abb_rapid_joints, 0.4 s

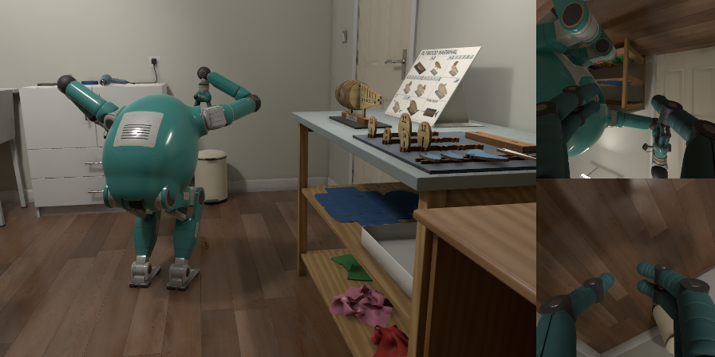R joints 133 58 -43 115 109 -115 17, 469 -86 736, 2 8 -100, 22 97 9, 26, tips 0 -22 145, 12 21 147, -12 21 147. L joints 64 131 -54 111 1 80 -39, 386 319 639, -21 -86 -46, 97 -24 0, 59, tips 0 39 145, 12 -38 147, -12 -38 147. Torso joints 83. Base. Camera -1936 -826 1017, 96 15 -24, 16 -99 -1
T_ROB_R: MoveAbsJ [132.6,57.6,-42.7,115.4,109.5,-114.6,16.5], vmax, fine, tool0;
T_ROB_R: g_MoveTo 25.7;
T_ROB_R: Set_thumb [0.0,-21.7,145.1];
T_ROB_R: Set_index [11.5,21.1,146.9];
T_ROB_R: Set_middle [-11.5,21.1,146.6];
T_ROB_L: MoveAbsJ [63.7,131.2,-54.0,110.8,1.1,79.8,-39.3], vmax, fine, tool0;
T_ROB_L: g_MoveTo 59.3;
T_ROB_L: Set_thumb [0.0,38.7,145.4];
T_ROB_L: Set_index [11.5,-37.7,146.6];
T_ROB_L: Set_middle [-11.5,-37.5,146.7];
Set_torso [83.0];
Set_base [0.0,0.0,0.0];

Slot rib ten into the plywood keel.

T_ROB_R: MoveAbsJ [122.2,66.0,-42.4,126.2,106.3,-101.7,26.1], vmax, fine, tool0;
T_ROB_R: g_MoveTo 25.8;
T_ROB_R: Set_thumb [0.0,-21.8,145.1];
T_ROB_R: Set_index [11.5,20.6,146.5];
T_ROB_R: Set_middle [-11.5,21.0,146.9];
T_ROB_L: g_MoveTo 59.9;
T_ROB_L: Set_index [11.5,-37.6,146.2];
T_ROB_L: Set_middle [-11.5,-37.6,146.1];
Set_base [-0.1,-0.2,0.0];
